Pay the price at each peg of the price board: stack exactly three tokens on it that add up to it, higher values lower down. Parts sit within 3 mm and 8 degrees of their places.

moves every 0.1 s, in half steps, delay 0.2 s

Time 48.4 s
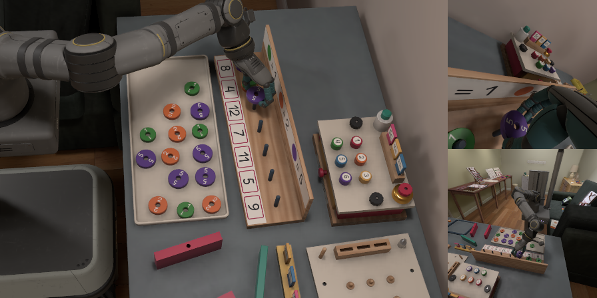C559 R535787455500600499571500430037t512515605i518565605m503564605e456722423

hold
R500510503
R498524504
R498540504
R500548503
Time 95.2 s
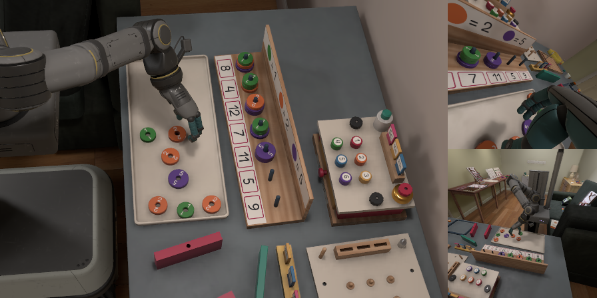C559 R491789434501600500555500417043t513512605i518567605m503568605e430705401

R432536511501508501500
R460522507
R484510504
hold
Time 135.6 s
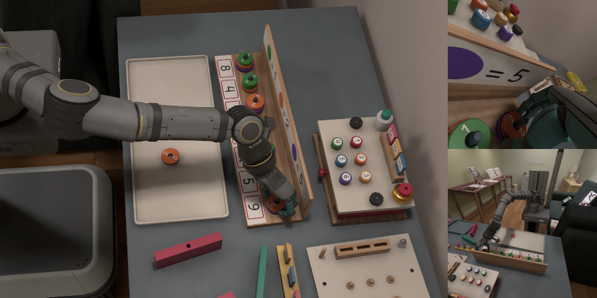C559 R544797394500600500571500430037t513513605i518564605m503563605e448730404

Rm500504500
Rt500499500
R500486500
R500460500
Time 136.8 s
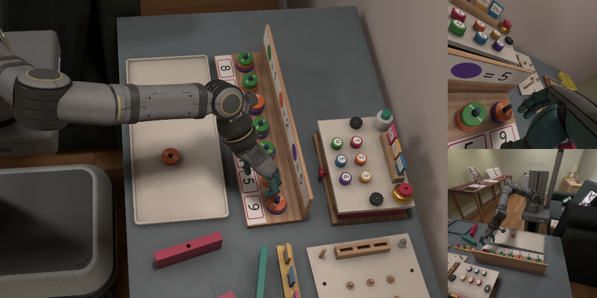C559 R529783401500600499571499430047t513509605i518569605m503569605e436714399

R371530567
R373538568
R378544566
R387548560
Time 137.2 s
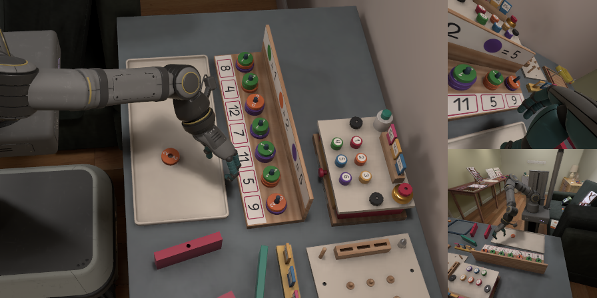C559 R509787412500600499571499430047t513509605i518569605m503569605e425706398

R402548552
R419544545
R442532532
R467520520
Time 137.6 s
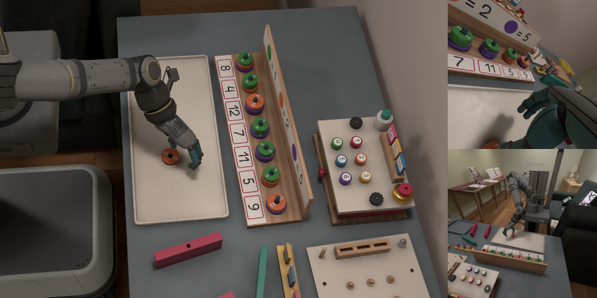C559 R492795421500600500571500430047t513509605i518569605m503569605e421703398

R486508508
hold
hold
hold
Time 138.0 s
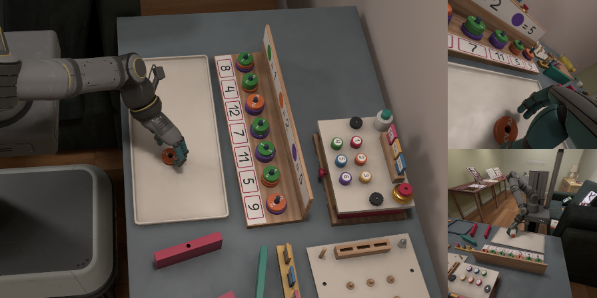C559 R488797423500600500571500430047t513509605i518569605m503569605e421703398

hold
hold
R503500500
hold
hold
R501500501
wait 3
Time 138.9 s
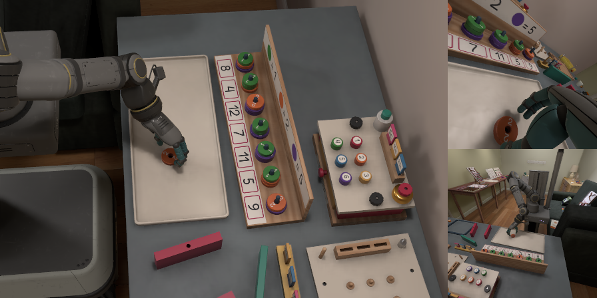C559 R488797424500600500571500430047t513509605i518569605m503569605e422703398

R500514500
R501528499t500503500i500497500m500497500
R501534499t500509500i500491500m500492500
R501528499t500503500i500497500m500497500
R500518500t500506499i499497500m500499500
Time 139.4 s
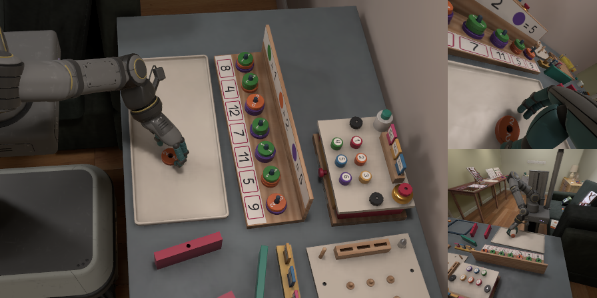C559 R488800424500600500571500430044t513511605i518567605m503567605e423705397

Rt501509498i499495499m500498499
Rt501512498i499493499m500496499
R499498499t501509499i500492499
R499484499t500509499i500491499
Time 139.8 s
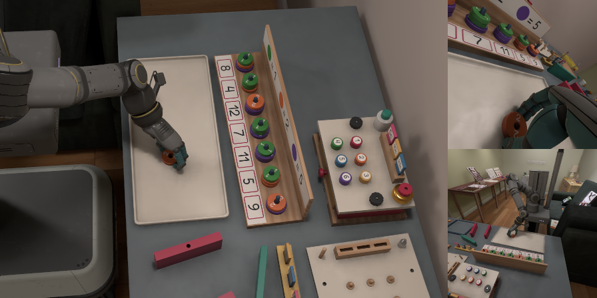C559 R488802424500600500571500430034t513517604i518564605m503563605e425706397

R503466497m500497500
R516452491
R533446483
R559446470t501511498
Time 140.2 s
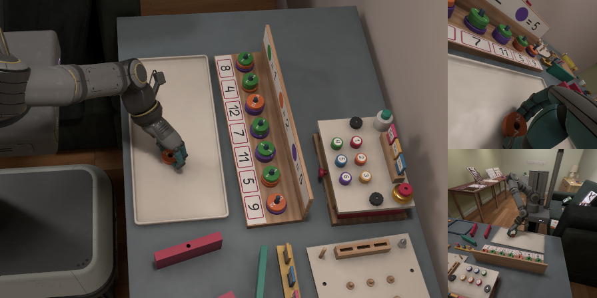C559 R488799423500600500571500430033t512516604i518563605m503562605e422703398

R580450459
R600458449
R613466442
R623476436
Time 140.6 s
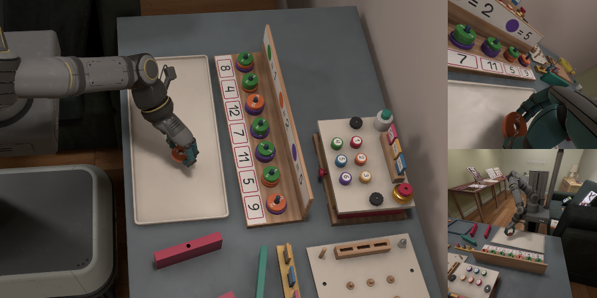C559 R497791419499600500571500430033t512516604i518563605m503562605e422702399

R629482433
R630490432
R629494433
R622500437
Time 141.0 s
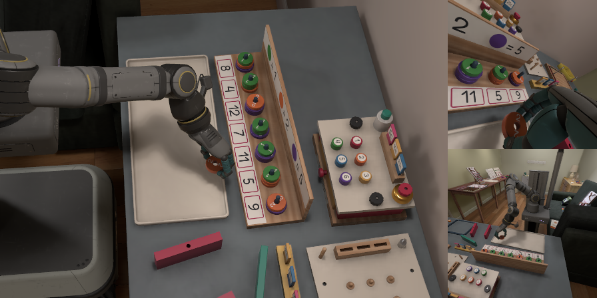C559 R517787408499600500571501430033t512516604i518563605m503562605e431710399

R610502442
R594504452
R575506461
R548506475
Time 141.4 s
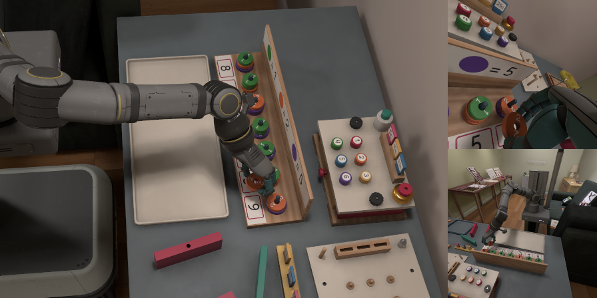C559 R536786398499600500571501430033t512516604i518563605m503562605e442721402

hold
hold
hold
hold
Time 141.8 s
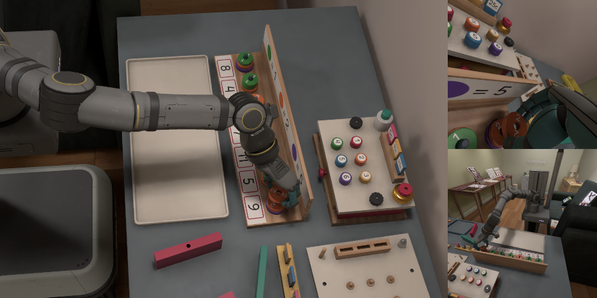C559 R544787394499600500571501430033t512516604i518563605m503562605e447726404

R500510500
R499522501
R499534501t502510498
R500538503t502508499i500494499
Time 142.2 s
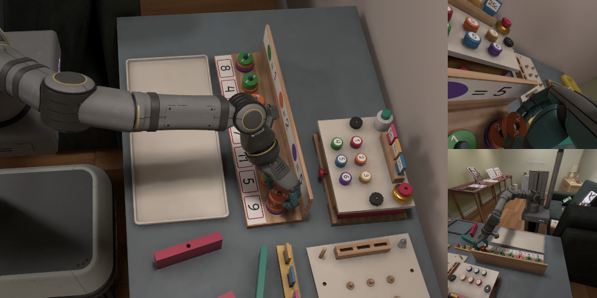C559 R544789394500600500571500430033t512516604i518563605m503562605e447726404

R500530500t500503500i500498500m500499500
R500520500t499500500i500501500m500501500
R500510500t499499500i500501500m500502500
Rt500498500i500502500m500502500
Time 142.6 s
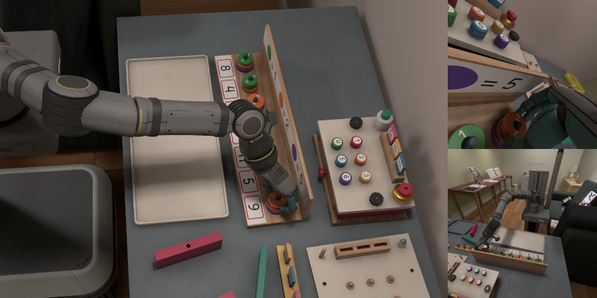C559 R544794394500600500571500430035t512515605i518564606m503562605e447728404

Rt500497500i500502500m500503500
R500500500t500495500i500505500m500505500
hold
Rt501497500
hold
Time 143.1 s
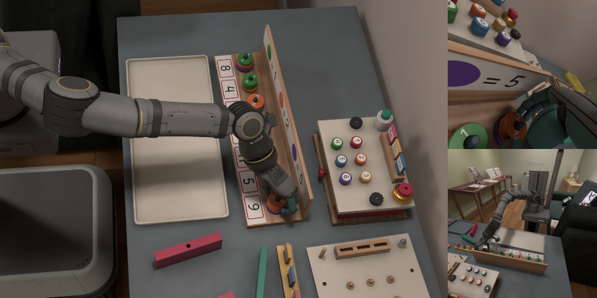C559 R544794394500600500571500430043t512512605i518568606m503567605e448729404

R500486500
R497464500
R493436498
R487414498
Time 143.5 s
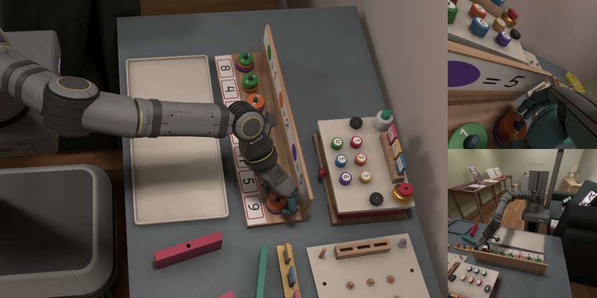C559 R544793394500600500571500430047t513510605i518569606m503569605e447728404

R485398498t500495500i500505500m500506500
R482392498t500489500i500510500m500511500
R480396496t500484500i500515500m500516500e475448499
R482406498t500484498i499512499m500516500e477454502
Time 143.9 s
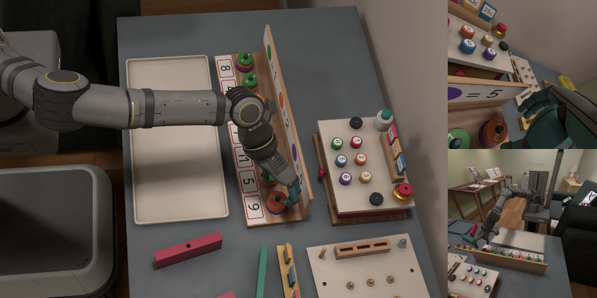C559 R542778394500600500571500430056t513505605i518574606m503574605e444721403

R485430498t500490498i499509498e481464503
R492458500i500504499
hold
hold
